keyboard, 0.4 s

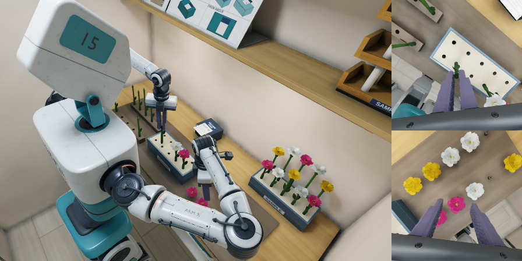R 119 803 517, 17 99 -1, -7 0 -100, 58. L -92 741 809, 0 100 0, 100 0 -7, 11. Base. Camera 945, 6 68 73, 100 -9 0

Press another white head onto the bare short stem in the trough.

R> d33 f49 s48 L> x4
